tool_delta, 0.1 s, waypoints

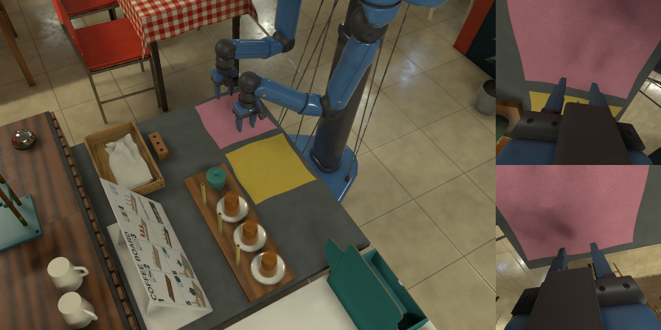R -62 1285 1309, -3 100 -2, -89 -4 -45, 46. L 28 1284 1134, -3 100 -2, 89 4 46, 46. Base. Camera 2130, 2 81 59, 100 -3 0

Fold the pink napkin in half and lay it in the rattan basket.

R499497519503500500500 L501502519497500500500 B500500500
